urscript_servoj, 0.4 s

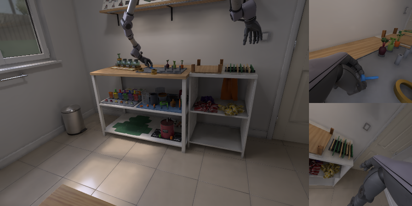R joints -42 68 107 27 -23 42, 354 -517 1131, 0 0 -100, 100 0 0, 96, tips 15 -12 123, 26 105 124, 5 106 125, -16 106 122, -40 102 103. L joints -17 34 54 124 -38 -65, 235 430 896, 10 -54 -84, -98 -19 1, 17, tips 15 -32 124, 22 -65 125, 5 -62 125, -11 -40 59, -27 -38 54. Torso joints 783. Base. Camera -876 -1039 1206, 57 73 -37, 78 -63 -6
servoj([-0.7352, 1.1797, 1.8613, 0.4647, -0.4014, 0.7410]) # right
rq_move(0) # right
set_thumb([0.015, -0.012, 0.123]) # right
set_index([0.026, 0.105, 0.124]) # right
set_middle([0.005, 0.106, 0.125]) # right
set_ring([-0.016, 0.106, 0.122]) # right
set_little([-0.040, 0.102, 0.103]) # right
servoj([-0.3014, 0.6007, 0.9439, 2.1602, -0.6651, -1.1287]) # left
rq_move(210) # left
set_thumb([0.015, -0.032, 0.124]) # left
set_index([0.022, -0.065, 0.125]) # left
set_middle([0.005, -0.062, 0.125]) # left
set_ring([-0.011, -0.040, 0.059]) # left
set_little([-0.027, -0.038, 0.054]) # left
set_torso([0.783])
set_base([0.000, 0.000, 0.0000])

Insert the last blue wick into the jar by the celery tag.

servoj([-0.7361, 1.1803, 1.8612, 0.4629, -0.4008, 0.7431]) # right
servoj([-0.5053, 0.6409, 1.3807, 1.4213, -0.3822, -0.3869]) # left
rq_move(250) # left
set_thumb([0.016, -0.037, 0.123]) # left
set_index([0.022, -0.061, 0.124]) # left
set_middle([0.005, -0.060, 0.125]) # left
set_ring([-0.012, -0.042, 0.057]) # left
set_little([-0.027, -0.039, 0.052]) # left
